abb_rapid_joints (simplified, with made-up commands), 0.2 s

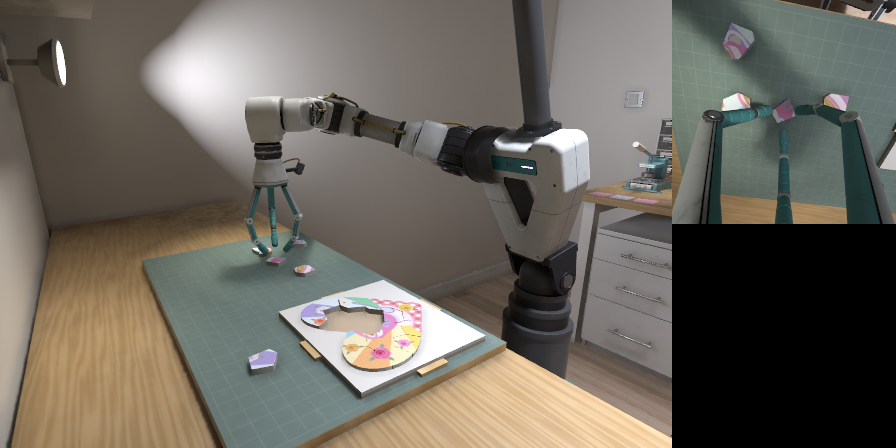R joints 130 53 -103 114 106 -90 -16, 607 -238 858, 0 0 -100, 25 97 0, 39, tips 0 -26 199, 22 13 199, -22 13 200. Torso joints 158. Base. Camera 850 628 1169, -40 -87 -28, -90 43 -3
MoveAbsJ [130.0,52.7,-103.2,113.8,105.6,-90.5,-16.4], v10, fine, tool0;
g_MoveTo 38.7;
Set_thumb [0.0,-26.2,199.2];
Set_index [22.3,12.9,199.5];
Set_middle [-22.1,12.5,199.5];
Set_torso [157.9];
Set_base [0.0,0.0,0.0];

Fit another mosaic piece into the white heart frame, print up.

MoveAbsJ [129.1,52.9,-103.5,114.2,104.6,-89.7,-16.2], v40, fine, tool0;
g_MoveTo 39.1;
Set_thumb [0.0,-25.5,199.2];
Set_index [22.1,12.9,199.0];
Set_middle [-22.4,12.8,199.6];
Set_base [0.0,-0.1,0.0];
